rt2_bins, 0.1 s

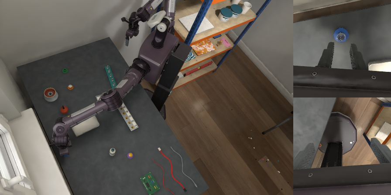R 286 -111 186, 0 0 -100, 0 -100 0, 110. L 205 790 80, 4 3 -100, 71 -71 0, 31. Base. Camera -180 996 1489, 9 -49 -87, -87 -47 18

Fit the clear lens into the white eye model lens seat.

0 128 128 128 128 128 128 0 128 128 128 128 128 128 184 128 128 128
